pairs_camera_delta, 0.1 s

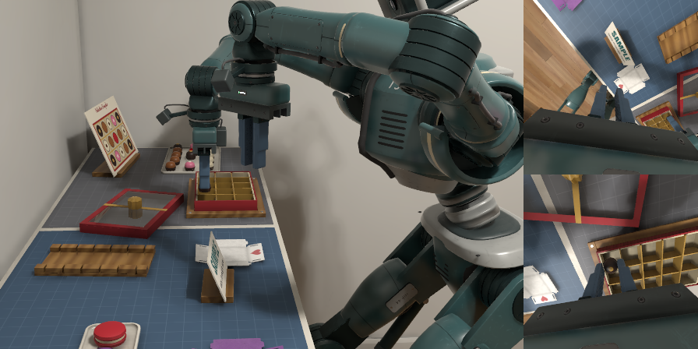R -121 12 1296, -2 95 30, -9 -30 95, 25. L -13 -25 964, -1 96 29, -72 -21 66, 16. Base. Camera 467, 2 -95 -30

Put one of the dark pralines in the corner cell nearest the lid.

R: position x=+1 y=+3 z=+2 grip=-1 | base forward=+0 left=+0 turn_left=+0.0
